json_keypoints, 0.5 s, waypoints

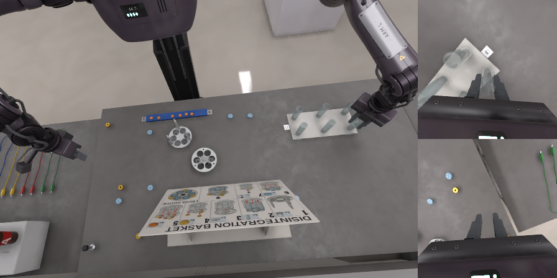R 421 -337 157, 0 0 -100, -44 -90 0, 23. L 429 658 56, 0 0 -100, 82 57 0, 25. Base. Camera 716 123 790, -40 -2 -92, 14 99 -9
{"right": {"points": [421.0, -337.1, 277.5, 430.3, -317.9, 157.5, 411.5, -356.1, 157.5]}, "left": {"points": [429.4, 658.1, 176.1, 447.5, 671.3, 56.0, 410.5, 645.5, 56.1]}, "base": [0.0, 0.0, 0.000]}

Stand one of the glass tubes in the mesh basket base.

{"right": {"points": [420.9, -336.9, 277.6, 430.2, -317.8, 157.6, 411.4, -356.0, 157.6]}, "left": {"points": [428.4, 654.5, 241.7, 444.6, 666.4, 121.7, 411.6, 643.4, 121.7]}, "base": [-0.1, 0.0, 0.000]}
